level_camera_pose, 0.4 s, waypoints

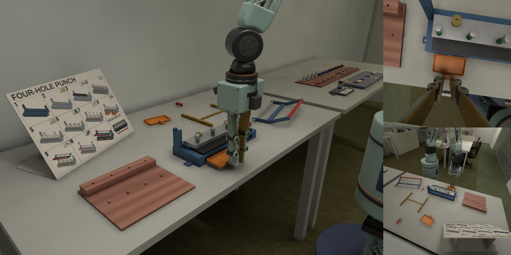R 138 446 828, 0 100 0, 70 0 72, 18. Base. Camera 486, 0 39 92, 100 0 0
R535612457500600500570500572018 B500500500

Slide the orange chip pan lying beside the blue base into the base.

R533611458500600500570500572013
